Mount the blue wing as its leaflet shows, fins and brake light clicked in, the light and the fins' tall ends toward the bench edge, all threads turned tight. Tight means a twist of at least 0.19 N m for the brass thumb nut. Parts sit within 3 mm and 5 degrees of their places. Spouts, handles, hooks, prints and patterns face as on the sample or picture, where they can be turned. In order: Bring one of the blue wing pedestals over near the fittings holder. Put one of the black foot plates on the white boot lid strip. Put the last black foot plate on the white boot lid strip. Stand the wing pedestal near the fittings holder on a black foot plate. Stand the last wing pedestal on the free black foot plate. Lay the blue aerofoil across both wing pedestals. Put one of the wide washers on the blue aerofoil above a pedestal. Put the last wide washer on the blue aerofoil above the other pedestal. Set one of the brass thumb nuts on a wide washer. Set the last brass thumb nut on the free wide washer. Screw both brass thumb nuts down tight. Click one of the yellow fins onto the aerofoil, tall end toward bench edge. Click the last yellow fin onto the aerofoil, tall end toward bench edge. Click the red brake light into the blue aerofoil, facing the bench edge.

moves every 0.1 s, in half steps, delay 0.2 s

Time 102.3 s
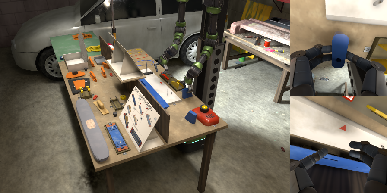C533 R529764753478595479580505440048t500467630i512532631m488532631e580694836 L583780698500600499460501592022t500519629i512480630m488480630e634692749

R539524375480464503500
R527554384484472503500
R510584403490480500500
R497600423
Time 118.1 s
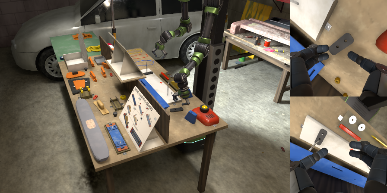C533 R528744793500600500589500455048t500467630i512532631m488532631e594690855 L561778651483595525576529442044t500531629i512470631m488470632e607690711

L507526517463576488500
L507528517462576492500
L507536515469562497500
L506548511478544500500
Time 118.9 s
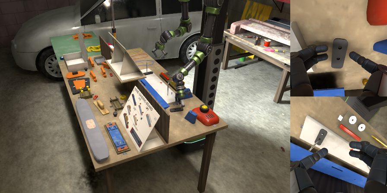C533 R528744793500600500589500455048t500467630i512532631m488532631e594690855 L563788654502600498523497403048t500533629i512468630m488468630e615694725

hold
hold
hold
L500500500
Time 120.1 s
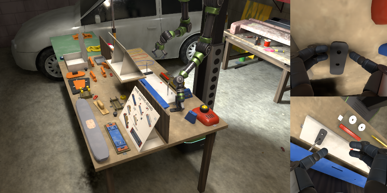C533 R528744793500600500589500455048t500467630i512532631m488532631e594690855 L563794653501600497520497402048t500533629i512468630m488468630e613693723

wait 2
L502500500
L502502500
L502504502
L502506502
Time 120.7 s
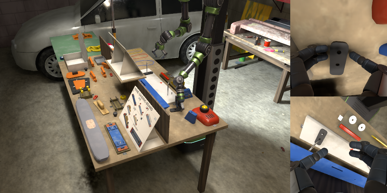C533 R528744793500600500589500455048t500467630i512532631m488532631e594690855 L563795653501600497520497402048t500533629i512468630m488468630e612693722

hold
hold
Lt500495500i500504501m500505501
L502504502498500500500
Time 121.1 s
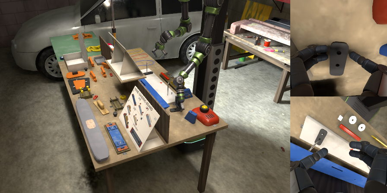C533 R528744793500600500589500455048t500467630i512532631m488532631e594690855 L563795653501600497520497402047t500533629i512469630m488468630e612693722

Lt500495500i500504501
L502504502t500495500i500505501m500504501
Lt500499500m500505501
Li500500501m500500501
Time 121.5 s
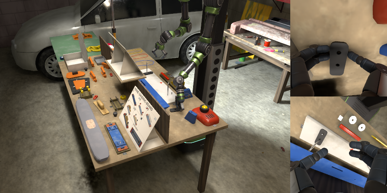C533 R528744793500600500589500455048t500467630i512532631m488532631e594690855 L563795654501600496520496402039t500529629i512472630m488472630e612693722

Lt500495498i500503499m500503499
Lt500489495i500506498m500506498
L504502499t500486493i500509497m500509497
L502502500
Lt500488495i500510497m500510497
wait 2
L502488502
L502476502
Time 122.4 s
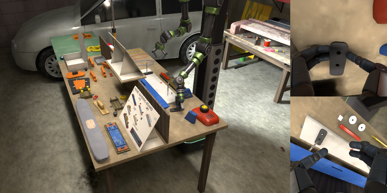C533 R528744793500600500589500455048t500467630i512532631m488532631e594690855 L563795653501600496520496402034t500525627i512474630m488474630e612693722

L504464501
L502456500t500488495
L502464502
hold
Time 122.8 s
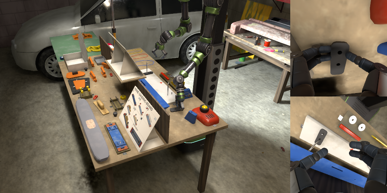C533 R528744793500600500589500455048t500467630i512532631m488532631e594691855 L563793653501600496520496402031t500524628i512476629m488476629e614693724

hold
hold
hold
L499484518498498500500
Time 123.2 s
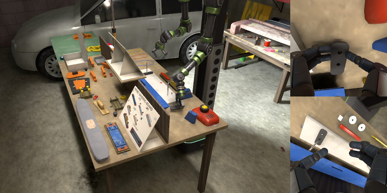C533 R528744793500600500589500455048t500467630i512532631m488532631e594690855 L563788654501600496520496402031t500524628i512476629m488476630e615694725

L499466539498494500500
L496444568496490499500
L491428591494488499500
L490418605492486499500
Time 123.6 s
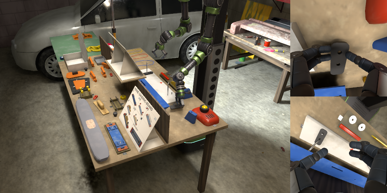C533 R528744793500600500589500455048t500467630i512532631m488532631e594690855 L563786655501600495521495402030t500524628i512476629m488476630e617694727

L489412612492484499500
L487410614492484499500
L488410616492484499500
L489412614493484497500
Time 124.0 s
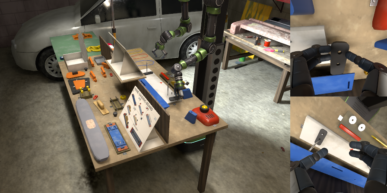C533 R528744793500600500589500455048t500467630i512532631m488532631e594690855 L561774670502600491528491404030t500524628i512476629m488476630e626694734

L490416607493484497500
L491428591495486497500t500487493i500507498m500508498
L494444570496490499500
L495466543
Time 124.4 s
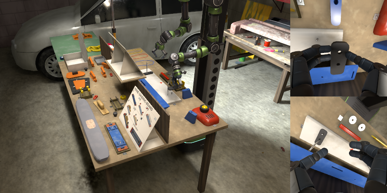C533 R528744793500600500589500455048t500467630i512532631m488532631e594690855 L559760688504599486536486408030t500524628i512476629m488476630e633694735

hold
L499494508
hold
hold
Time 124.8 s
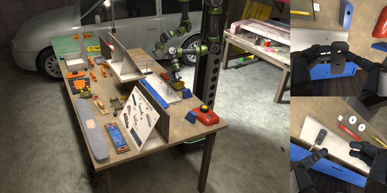C533 R528744793500600500589500455048t500467630i512532631m488532631e594690855 L558753697505599484540484410030t500523628i512476630m488476630e634694734

L490500510
L479502518
L466502526502500502500
L462504529
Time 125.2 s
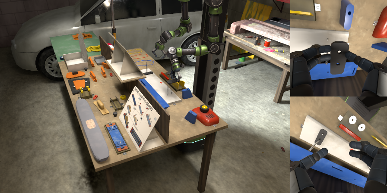C533 R528744793500600500589500455048t500467630i512532631m488532631e594690855 L558753698505599485540484410030t500523628i512476630m488476630e633694734

L468510526
L477514520
L488512510500500502500
hold
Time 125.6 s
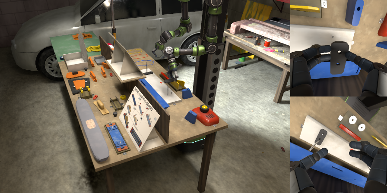C533 R528744793500600500589500455048t500467630i512532631m488532631e594690855 L552754702504599485540485410030t500523628i512476630m488476630e629694733

L498502502
hold
hold
hold
L502502500
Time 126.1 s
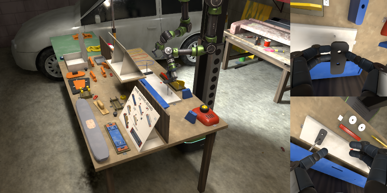C533 R528744793500600500589500455048t500467630i512532631m488532631e594690855 L551756703504599486540485410030t500523628i512476630m488476630e627694733

L502506502
L502510502
L502512502
L502510500
hold
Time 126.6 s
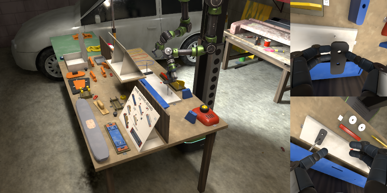C533 R528744793500600500589500455048t500467630i512532631m488532631e594690855 L551757703504599486540485410030t500523628i512476630m488476630e627694733

hold
hold
hold
L502514502
L502530502
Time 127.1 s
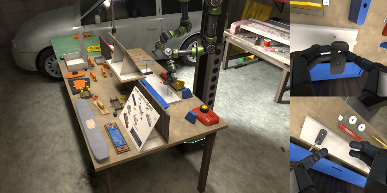C533 R528744793500600500589500455048t500467630i512532631m488532631e594690855 L551758703504599486540485410030t500523628i512476630m488476630e627694733

L502548502
L500558502
L502564502
L502566502
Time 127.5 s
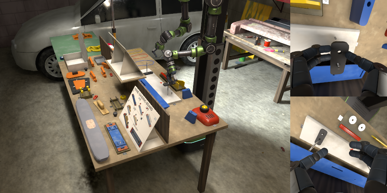C533 R528744793500600500589500455048t500467630i512532631m488532631e594690855 L551763703504599486540485410030t500523628i512476630m488476630e626694733

L502566500t500487492i500507499
L502566500
L502562500
L502558502
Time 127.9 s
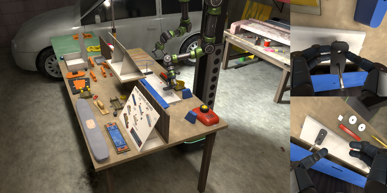C533 R528744793500600500589500455048t500467630i512532631m488532631e594690855 L551774703504599486540485410031t500523628i512475630m488475630e623694733

L502540502
hold
hold
hold
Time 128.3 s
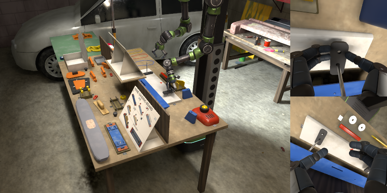C533 R528744793500600500589500455048t500467630i512532631m488532631e594690855 L551783703504599486540485410031t500523627i512475631m488475631e620694732

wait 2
L502500500502502500500
L502502500504502497500
hold
L502504500504500497500
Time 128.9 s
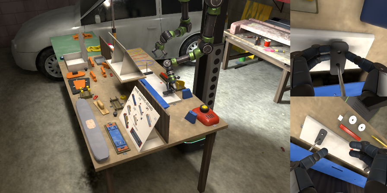C533 R528744793500600500589500455048t500467630i512532631m488532631e594690855 L551783703504599486540485410031t500523627i512475631m488475631e619694732

L502506500
L500510500
L500512500
L500514500i500509497
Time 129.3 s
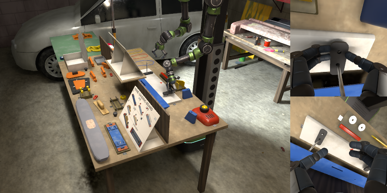C533 R528744793500600500589500455048t500467630i512532631m488532631e594690855 L551784703505599488540487409031t500523627i512475631m488475631e619694732

L502514500
L502514500
L502514500
L502512500
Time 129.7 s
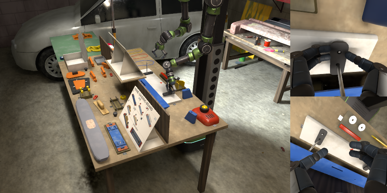C533 R528744793500600500589500455048t500467630i512532631m488532631e594690855 L550786703505599488540487409031t500523627i512475631m488475631e617694732

L502512502
L502512502
hold
L502498500
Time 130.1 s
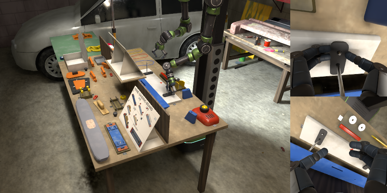C533 R528744793500600500589500455048t500467630i512532631m488532631e594690855 L551789703505599488540487409031t500523627i512475631m488475631e616694732

L502498500
hold
hold
hold
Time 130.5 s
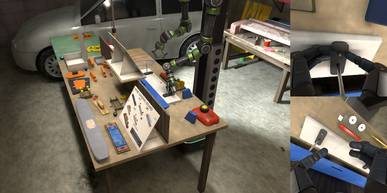C533 R528744793500600500589500455048t500467630i512532631m488532631e594690855 L551789703505599488540487409031t500523627i512475630m488475630e616694732

hold
Lt500489494i500507498m500508498
Lt500495497i500503499m500504499
L502498502t500501500i500499500m500499500
Lt500502500i500498500m500498500
Lt500503500i500497500m500497500
L502498500t500504500i500496500m500496500
Lt500507501i500494500m500494500
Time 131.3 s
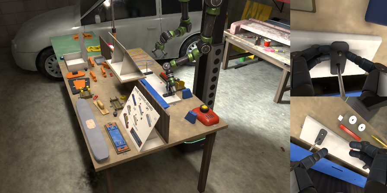C533 R528744793500600500589500455048t500467630i512532631m488532631e594690855 L551789703505599488540487409033t500524628i512474630m488474631e616694732

hold
Lt500505501
Lt500503501
Lt500502501
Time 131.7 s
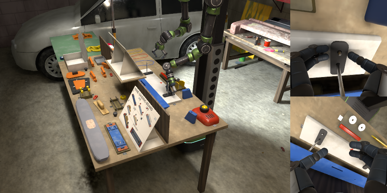C533 R528744793500600500589500455048t500467630i512532631m488532631e594690855 L551789703505599488540487409044t500530628i512469631m488469631e616694732

L502486502t500501501i500499501m500499501
L502468502
L502440500
L502414500
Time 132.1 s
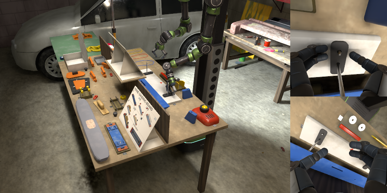C533 R528744793500600500589500455048t500467630i512532631m488532631e594690855 L551788703505599488540487409048t500533629i512468631m488468631e616694732

L502390500
L502376502
L502370502
L502370502
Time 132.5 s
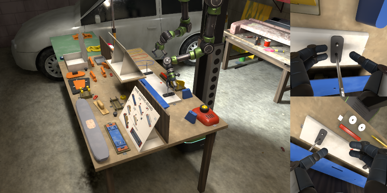C533 R528744793500600500589500455048t500467630i512532631m488532631e594690855 L550774703505599488540487409049t500533630i512467631m488467631e622694732

L502386502
L502408500
L502440500
hold
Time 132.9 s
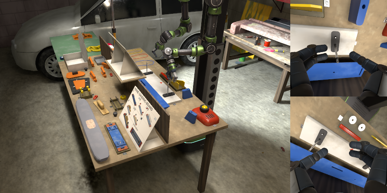C533 R528744793500600500589500455048t500467630i512532631m488532631e594690855 L551755703505599488540487409049t500533630i512467631m488467631e626694733

hold
hold
hold
L502498502
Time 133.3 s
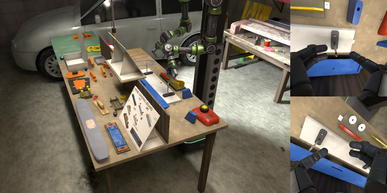C533 R528744793500600500589500455048t500467630i512532631m488532631e594690855 L551749703505599488540487409049t500533630i512467631m488467631e627694733

B500503500
B498509500
B496518500
B495527500
L507500493 B494536500
